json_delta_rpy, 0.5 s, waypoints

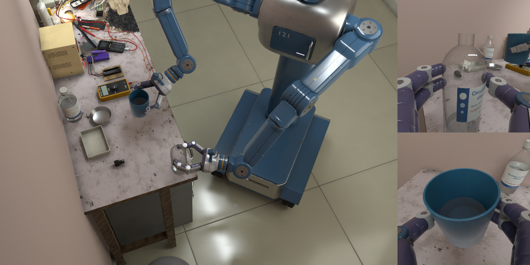R 525 -456 142, 78 -47 -42, -48 -87 9, 66, tips 0 -43 145, 12 41 147, -12 41 147. L 650 -227 111, 27 -96 6, -96 -27 0, 50, tips 0 34 145, 12 -33 146, -12 -33 146. Camera 1338 167 1507, -49 -22 -84, -43 90 1

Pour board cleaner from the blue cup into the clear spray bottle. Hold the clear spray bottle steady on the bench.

{"right": {"position": {"x": 37.8, "y": 32.5, "z": 9.3}, "rotation": {"roll": -1.9, "pitch": 2.2, "yaw": 18.2}, "grip": 0.41, "thumb": {"thumb_x": 0.0, "thumb_y": 21.8, "thumb_z": -3.9}, "index": {"index_x": 0.0, "index_y": -18.5, "index_z": -2.9}, "middle": {"middle_x": 0.0, "middle_y": -16.6, "middle_z": -2.1}}, "left": {"position": {"x": 0.2, "y": 0.3, "z": -0.1}, "grip": 0.28, "thumb": {"thumb_x": 0.0, "thumb_y": -20.3, "thumb_z": -5.3}, "index": {"index_x": 0.0, "index_y": 14.5, "index_z": -2.9}, "middle": {"middle_x": 0.0, "middle_y": 14.5, "middle_z": -2.9}}}
